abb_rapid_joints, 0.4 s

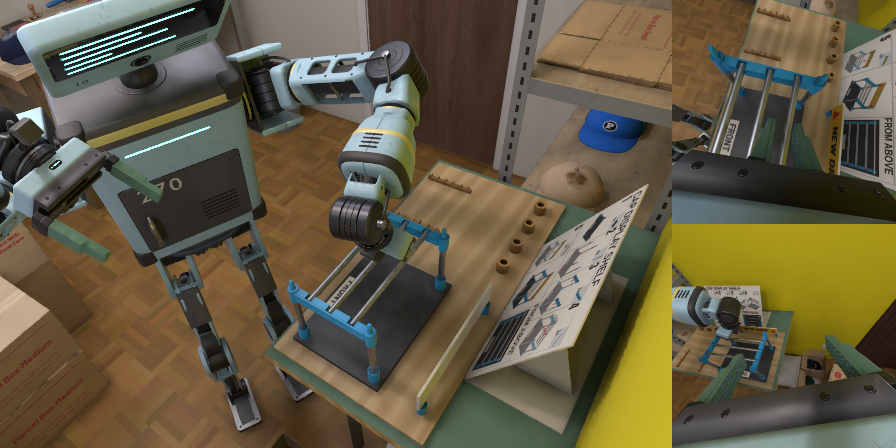R joints 105 38 -43 118 -99 87 31, 447 -100 510, 61 56 -57, 70 -71 5, 110. L joints 125 34 -120 93 100 -105 -13, 457 309 219, -25 50 -83, 90 43 -1, 24. Torso joints 494. Base. Camera 1010 -37 937, -66 27 -70, 47 88 -10
T_ROB_R: MoveAbsJ [105.0,38.1,-43.0,117.6,-99.3,87.2,31.1], vmax, fine, tool0;
T_ROB_R: g_MoveTo 110.0;
T_ROB_L: MoveAbsJ [124.5,33.9,-120.4,92.6,100.5,-105.0,-13.5], vmax, fine, tool0;
T_ROB_L: g_MoveTo 24.0;
Set_torso [494.3];
Set_base [0.0,0.0,0.0];

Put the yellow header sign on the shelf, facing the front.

T_ROB_R: MoveAbsJ [105.0,38.1,-42.9,117.6,-99.3,87.2,31.1], vmax, fine, tool0;
T_ROB_L: MoveAbsJ [118.1,29.6,-120.5,69.9,94.7,-101.1,-30.3], vmax, fine, tool0;
T_ROB_L: g_MoveTo 27.0;
